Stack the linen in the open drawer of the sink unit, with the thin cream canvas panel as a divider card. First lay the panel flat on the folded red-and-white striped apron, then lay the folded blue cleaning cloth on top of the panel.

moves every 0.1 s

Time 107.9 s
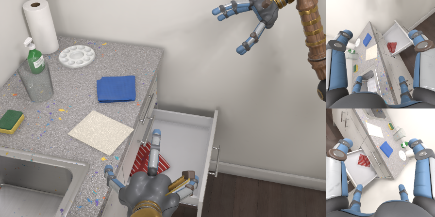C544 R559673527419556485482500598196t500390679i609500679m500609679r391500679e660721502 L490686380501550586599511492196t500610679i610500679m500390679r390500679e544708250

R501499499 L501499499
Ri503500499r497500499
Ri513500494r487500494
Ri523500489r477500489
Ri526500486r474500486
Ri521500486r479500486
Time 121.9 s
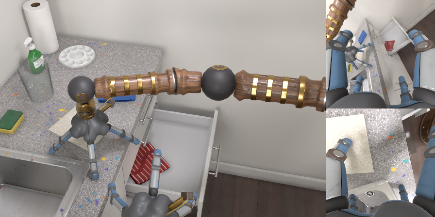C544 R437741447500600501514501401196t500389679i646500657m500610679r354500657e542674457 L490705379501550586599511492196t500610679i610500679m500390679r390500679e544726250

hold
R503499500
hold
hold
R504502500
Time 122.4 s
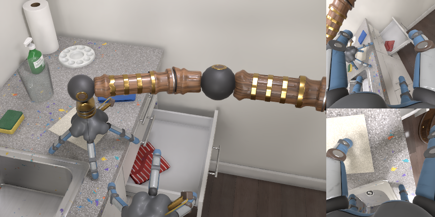C544 R437740447500600500514500401196t500390679i646500657m500610679r354500657e542674457 L490705379501550586599510492196t500610679i610500679m500390679r390500679e544726250

R505505500
R509504499
R515503498499501499500t500503502
R521503497t500504502
R525502496
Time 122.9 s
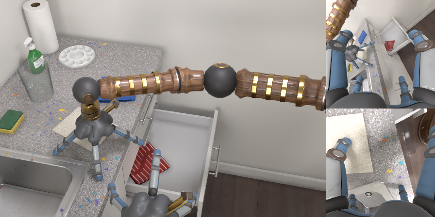C544 R442741445500600501514501401196t500388678i646500657m499610679r354500657e545678465 L490705379501550586599510492196t500610679i610500679m500390679r390500679e544726250

R526502496t500505502m502499500
R524503496
R518503496t500505502
R514501497m502500500e504503506
R508495499t500506502
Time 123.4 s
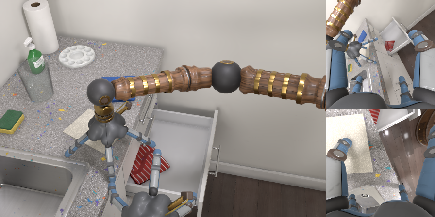C544 R452741443499600502514502401196t500389679i646500657m500610679r354500657e551682476 L490705379501550586599510492196t500610679i610500679m500390679r390500679e544726250

R503488501498501499500t500506501m500497500
R500490505498504499500t500508499m499491500
R499495510499509500500t500509499m499488500
R497498515499513500500t500509499m500489500
R495499519500514500500t500507500m500490500
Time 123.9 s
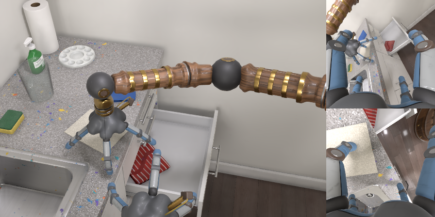C544 R451738447500600500502500400175t500403679i646500657m500597679r354500657e551681476 L490705379501550586599510492196t500610679i610500679m500390679r390500679e544726250

R495499520500515500500t500505500m500496500
R495499520500516500500m500501500
R495498520500517501500t500503501i497500502m500487501r503500502
R495498520500516501500t500497500i500500501m500498500r499500500
R495499521501516500500t500501500m500498500r499500499
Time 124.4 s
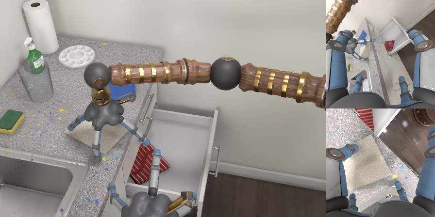C544 R448738458500600499471499404159t500408680i644500659m500586680r356500659e551679475 L490705379501550586599510492196t500610679i610500679m500390679r390500679e544726250

R495499520501516500500t500501499i502500499m500504499
R496498517500514500500
R497498515500512501500e494492493
R498499511501509501500
R500499508501506500500
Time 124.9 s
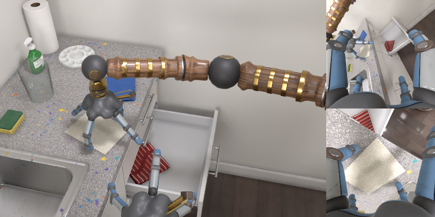C544 R445738467500600499448500414162t500409679i646500657m500590679r354500657e549676473 L490705379501550586599510492196t500610679i610500679m500390679r390500679e544726250

hold
R501499501
hold
hold
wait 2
R502500499t500501500m500499500
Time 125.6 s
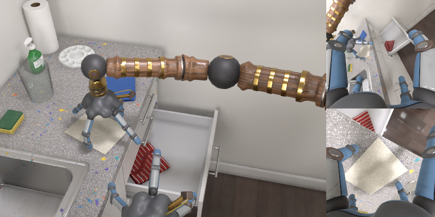C544 R444738468500600500447500415162t500409679i646500657m500590679r354500657e549676473 L490705379501550586599510492196t500610679i610500679m500390679r390500679e544726250

R503503499500501501500
R503505500
R502505500499501500500
R502505500
R502505500
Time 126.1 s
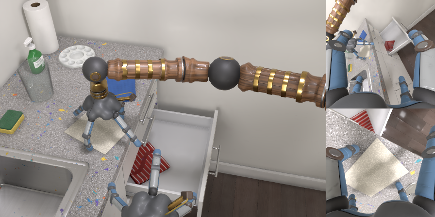C544 R445741468500600499445499416160t500410679i646500657m500590679r354500657e549678473 L490705379501550586599510492196t500610679i610500679m500390679r390500679e544726250

R502505500
R502504500
R502499500
hold
hold
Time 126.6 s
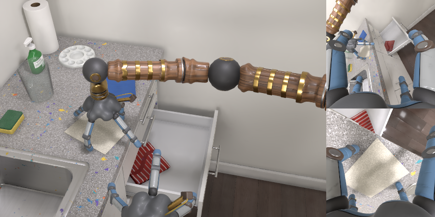C544 R445741468500600499445499416160t500410679i646500657m500590679r354500657e549678473 L490705379501550586599510492196t500610679i610500679m500390679r390500679e544726250

hold
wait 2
R502499500501500500500
Rt500503500m500497500
Rt500505500m500495500
Rm500495500
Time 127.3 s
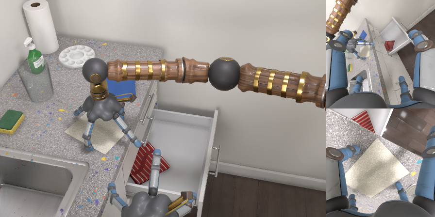C544 R445741468500600500445500416156t500413679i646500657m500588679r354500657e549678473 L490705379501550586599510492196t500610679i610500679m500390679r390500679e544726250

R502500500t500503500m500494500
Rm500494500
Rt500502500m500494500
Rt500503500m500494500
Rt500503500m500493501
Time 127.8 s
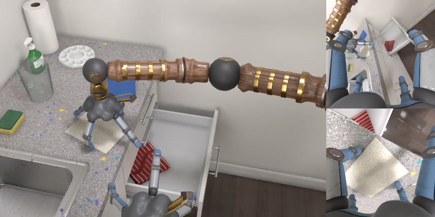C544 R445741468500600500445500416146t500417679i646500657m500583678r354500657e550678473 L490705379501550586599510492196t500610679i610500679m500390679r390500679e544726250

Rt500503500
Rt500503500m500494500
Rt500503500m500499500
Rt500501500m500495500r500500501
Rt500504500i497500502m500491500r504500504
Rt500505500i496500504m500490500r506500505
Rt500506500i495500504m500490500r507500506
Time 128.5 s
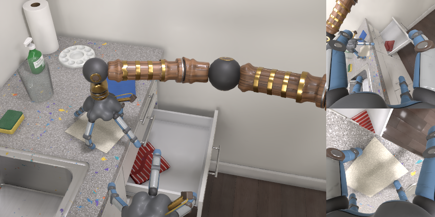C544 R445741468500600500445500416139t500420679i643500660m500578678r357500660e550678473 L490705379501550586599510492196t500610679i610500679m500390679r390500679e544726250

Rt500506500i493500505m500490500r505500504
Rt500506500i495500504r505500504
Rt500506500i495500504m500490500r504500503
Rt500509500i495500504m500488500r504500503
Rt500509500i495500504m500487500r504500503
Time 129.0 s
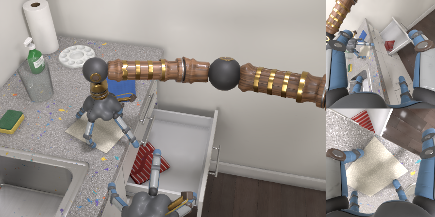C544 R445741468500600500446500416127t500426679i635500666m500573678r364500666e549678473 L490705379501550586599510492196t500610679i610500679m500390679r390500679e544726250

Rt500509499i496500503m500485499r504500503
R502502501t500510500i497500502m500483499r504500503
Rt500511499m500482498r503500502
Rt500512499i497500501m500480498r503500502
Rt500512499i496500502m500479498
Rt500513498i495500503m500477497r503500502
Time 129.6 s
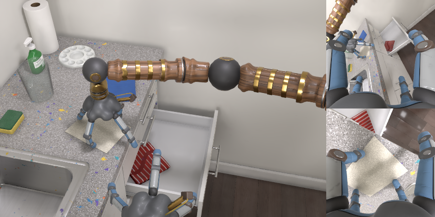C544 R445740468500600500446500416125t500428679i628500670m500572679r370500670e549678473 L490705379501550586599510492196t500610679i610500679m500390679r390500679e544726250

Rt500514498i492500504m500476497r504500502
Rt500515498i493500504m500475496r504500502
Rt500516498i493500503m500474496r504500502
R502499500i495500503r505500503
R502496500i496500502r506500503
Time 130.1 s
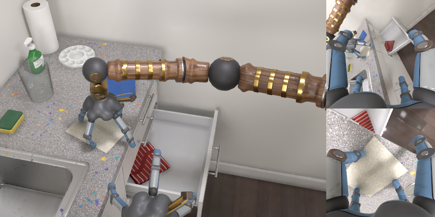C544 R445740468500600500446500416124t500428679i619500676m500572679r376500674e549678473 L490705379501550586599510492196t500610679i610500679m500390679r390500679e544726250

R502490501
R502484500
R502482499i499500500r503500501
R502483499
R501489500
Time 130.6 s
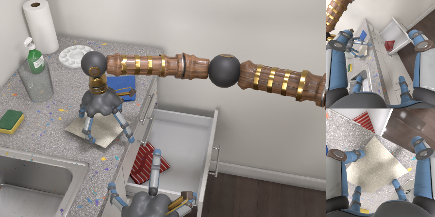C544 R445734468500600500445500416125t500427679i616500677m499572679r383500676e549675473 L490705379501550586599510492196t500610679i610500679m500390679r390500679e544726250

R501495500r502500501
hold
hold
R508490501501502501500
R515482503501504501500
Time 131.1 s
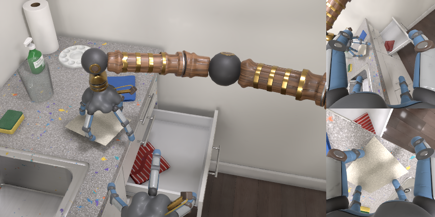C544 R446730468499600501444501417126t500427679i616500677m499572679r385500677e550674475 L490705379501550586599510492196t500610679i610500679m500390679r390500679e544726250

R527479507501506501500
R537482510501507501500e527507536
R546488514500507501500e534506543
R551494516500507501500e541497547
R554497517500507501500e542492545
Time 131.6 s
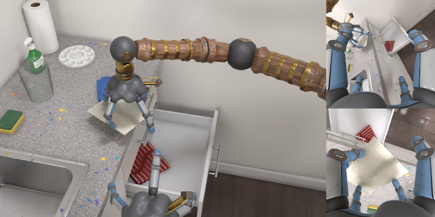C544 R468724475496600504433500425126t500427679i616500677m499572679r385500677e567676498 L490705379501550586599510492196t500610679i610500679m500390679r390500679e544726250

R554497517500507500500e544485541
R553497516500507500500e543489535
R553497516500507500500m502475497e545486532
R553497516500507500500e545490528
R554497516501507499500e542496523
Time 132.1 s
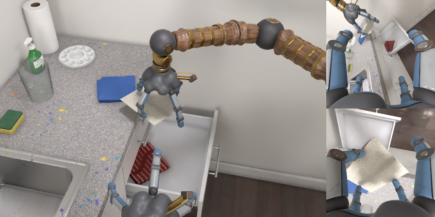C544 R497722484494600506424500435125t500427679i616500677m501572679r385500677e593670519 L490705379501550586599510492196t500610679i610500679m500390679r390500679e544726250

R553501516501507499500e543504520
R550505516500507500500e544499518
R542520514500506500500m499475496e541494515
R532536512500504500500e531507509
R518546508e518524503
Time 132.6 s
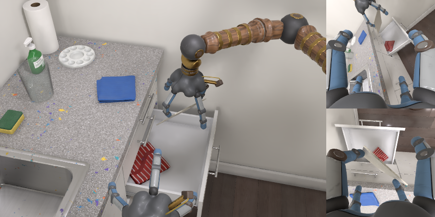C544 R518734492494599508418499443125t500427679i616500677m501572679r385500677e617671528 L490705379501550586599511492196t500610679i610500679m500390679r390500679e544726250

R507551506500501499500e507528499
R501553504e502528497
R501552503e500530495
R501551503e501528495
R501552503e500527494
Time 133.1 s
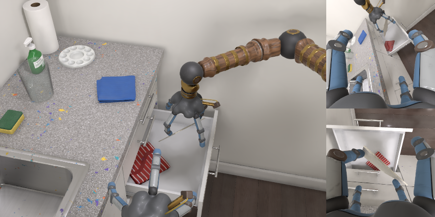C544 R519764495495600508418500443125t500427679i616500677m500572679r385500677e620686527 L490705379501550586599510492196t500610679i610500679m500390679r390500679e544726250

R501552503e500527493
R501552503e499528492
R500552503e499528491
R500552503e497527490
R500551503e497525490
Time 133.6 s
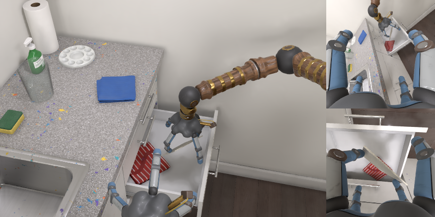C544 R519793497495600508418500443125t500427679i616500677m500572679r385500677e620701523 L490705379501550586599510492196t500610679i610500679m500390679r390500679e544726250

R500551503e498528488
R499549503e499532485
R498546503
R494541503
R490537503
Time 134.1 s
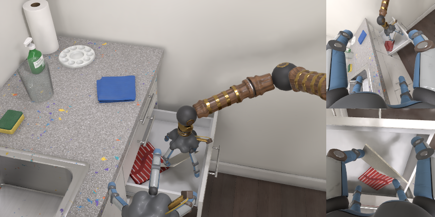C544 R517819499495600508418500443125t500427679i616500677m500572679r385500677e618716515 L490705379501550586599510492196t500610679i610500679m500390679r390500679e544726250

R486535504
R483534505
R479529506e472510482
R475524506e469506482
R476517505t500504500e470505482
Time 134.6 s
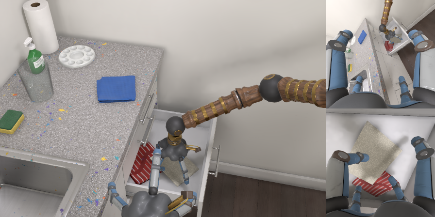C544 R505837502495600508418501443086t500443677i616500677m500548675r385500677e605723506 L490705379501550586599510492196t500610679i610500679m500390679r390500679e544726250

R479511504t500530490m500470484e474504484
R484504503t500520492i530500481m500490493r469500480e481501488
Rt500515487m500495493
R499498500t500501494m500501497
Rm500498496
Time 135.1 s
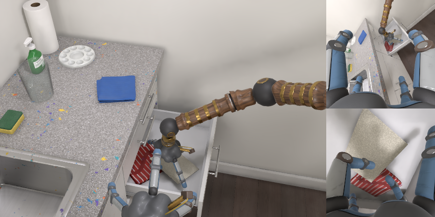C544 R500839503495600508418500443048t500466664i645500659m500533664r355500659e598723501 L490705379501550586599510492196t500610679i610500679m500390679r390500679e544726250

Rt500500499m500497498
Rt500503499m500495499
Rt500504499m500495500
Rm500495500
Rt500502500m500495500
